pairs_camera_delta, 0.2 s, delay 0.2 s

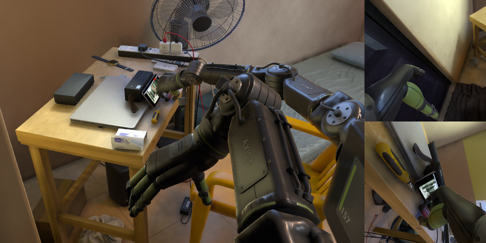R -54 -94 1406, 3 40 92, -97 -22 13, 17, tips 13 24 125, 15 68 126, 6 43 74, -10 40 66, -21 39 60. L -18 129 608, -2 83 55, 100 0 3, 96, tips 15 12 123, 21 -106 124, 4 -106 125, -13 -107 122, -28 -104 102. Camera 721, 2 -83 -56

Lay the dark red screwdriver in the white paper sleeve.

R: position x=-1 y=+1 z=+1 rotation rx=-0.1 ry=-0.2 rz=+0.1 grip=-17 thumb thumb_x=+2 thumb_y=+8 thumb_z=+0 index index_x=+0 index_y=-9 index_z=+0 middle middle_x=+0 middle_y=+1 middle_z=+0 ring ring_x=+0 ring_y=+0 ring_z=+0 little little_x=+0 little_y=+0 little_z=+0 | L: position x=+0 y=+0 z=+0 rotation rx=+0.1 ry=+0.0 rz=+0.0
